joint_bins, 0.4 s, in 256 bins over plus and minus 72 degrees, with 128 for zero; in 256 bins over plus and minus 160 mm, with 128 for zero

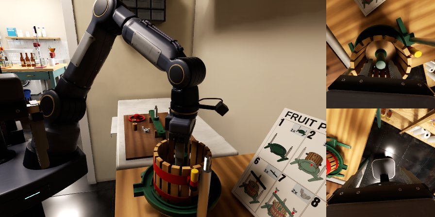R joints -35 35 5 74 -18 85 44, 445 26 279, 0 0 -100, 0 -100 0, 110. L joints 23 20 6 93 -24 63 25, 443 386 153, -1 0 -100, 53 -85 0, 45. Torso joints 533. Base. Camera 731 68 436, -71 62 -33, 65 76 1

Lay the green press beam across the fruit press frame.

128 128 128 128 128 128 128 255 126 114 128 119 133 150 125 105 128 128 128 128
